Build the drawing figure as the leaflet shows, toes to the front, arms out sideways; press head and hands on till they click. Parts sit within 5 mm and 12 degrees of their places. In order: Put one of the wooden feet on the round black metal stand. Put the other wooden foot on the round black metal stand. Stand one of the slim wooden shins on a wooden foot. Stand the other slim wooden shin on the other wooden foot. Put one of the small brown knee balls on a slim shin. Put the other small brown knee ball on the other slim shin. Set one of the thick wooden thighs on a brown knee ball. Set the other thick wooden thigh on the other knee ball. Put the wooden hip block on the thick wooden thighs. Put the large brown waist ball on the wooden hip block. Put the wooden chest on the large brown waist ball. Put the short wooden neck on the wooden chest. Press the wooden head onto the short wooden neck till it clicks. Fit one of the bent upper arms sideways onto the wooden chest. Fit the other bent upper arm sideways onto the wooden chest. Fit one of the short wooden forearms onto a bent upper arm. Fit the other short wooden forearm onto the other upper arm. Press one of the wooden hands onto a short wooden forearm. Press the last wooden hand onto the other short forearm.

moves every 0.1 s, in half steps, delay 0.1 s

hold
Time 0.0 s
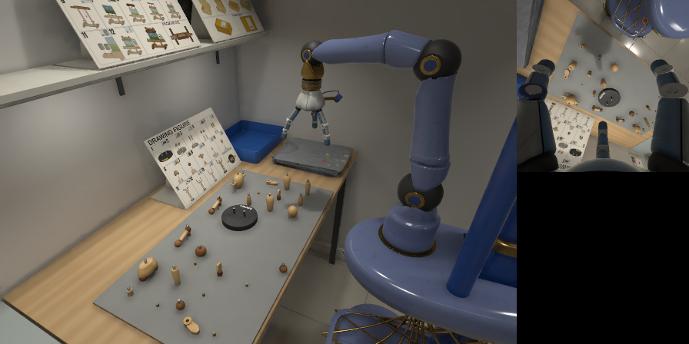C530 R541602485501600500459500409142t500418647i571541647m429541647e601537431

E497507
E491522
E486534
E487531
hold
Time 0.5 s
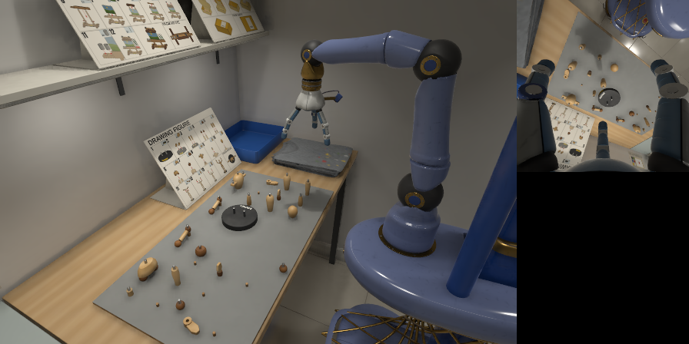C530 R541602485501600500459500409142t500418647i571541647m429541647e601537431

hold
hold
hold
hold
hold
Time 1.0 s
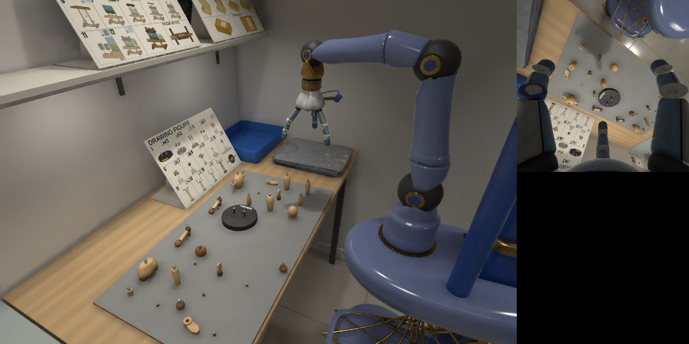C530 R541602485501600500459500409142t500418647i571541647m429541647e601537431

hold
R500494500
R500482500e500484500
R500468500e500466500
R500456500e500456500
R500446500e500456500
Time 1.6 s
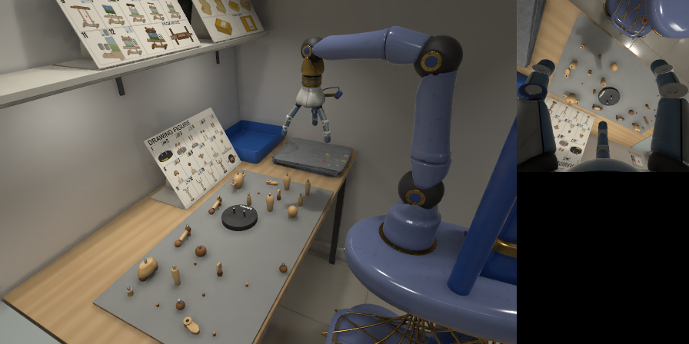C530 R541599485501600500459500409142t500418647i571541647m429541647e601533431

R500450500e500456500
R500454500e500456500
R500458500e500458500
R500458500e500458500
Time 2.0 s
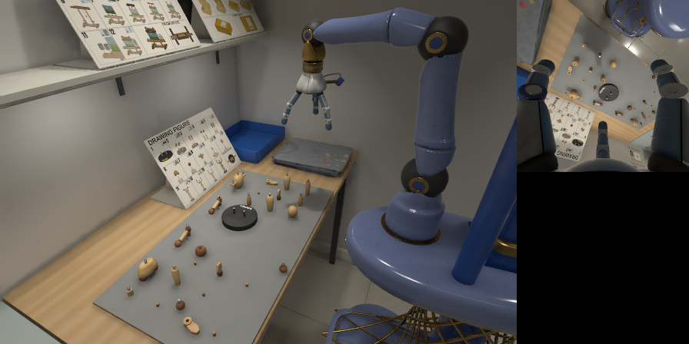C530 R541588485501600500459500409142t500418647i571541647m429541647e601524431

R500460500e500458500
R500458500e500458500
R500456500e500458500
R500460500e500458500
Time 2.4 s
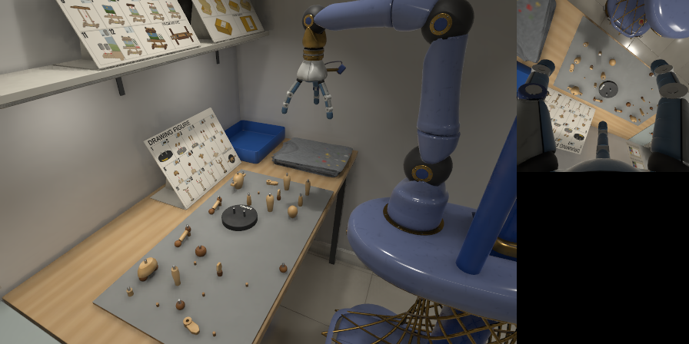C530 R541579485501600500459500409142t500418647i571541647m429541647e601515431

R500472500e500458500
hold
hold
hold
